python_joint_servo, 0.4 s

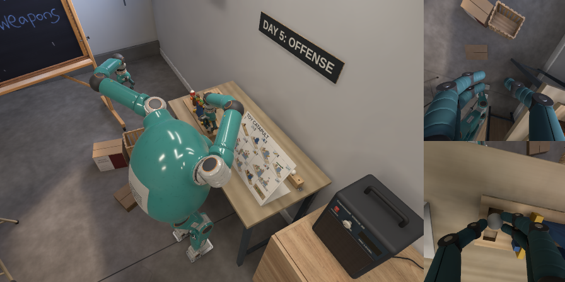R joints 123 -5 -107 63 121 -62 -10, 370 216 63, 1 0 -100, -5 100 0, 21, tips 0 -20 145, 12 18 146, -12 19 147. L joints 103 143 -113 81 -74 80 -38, 90 741 166, 0 0 -100, 99 12 0, 32, tips 0 25 146, 12 -24 147, -12 -24 147. Torso joints 463. Base. Camera -315 -673 1204, 41 52 -75, 78 -62 -1
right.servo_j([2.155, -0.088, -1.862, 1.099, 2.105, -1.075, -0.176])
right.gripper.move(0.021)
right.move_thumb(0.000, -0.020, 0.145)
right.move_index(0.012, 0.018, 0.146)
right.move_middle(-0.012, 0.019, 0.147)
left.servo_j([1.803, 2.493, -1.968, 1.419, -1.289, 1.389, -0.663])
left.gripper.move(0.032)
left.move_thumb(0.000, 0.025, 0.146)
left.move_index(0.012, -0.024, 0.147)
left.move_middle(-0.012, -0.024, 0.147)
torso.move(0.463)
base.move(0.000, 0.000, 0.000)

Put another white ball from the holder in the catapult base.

right.servo_j([2.116, -0.111, -1.880, 1.075, 2.082, -1.057, -0.176])
right.gripper.move(0.007)
right.move_thumb(0.000, -0.016, 0.144)
right.move_index(0.012, 0.017, 0.146)
right.move_middle(-0.012, 0.016, 0.146)
left.gripper.move(0.031)
left.move_index(0.012, -0.023, 0.147)
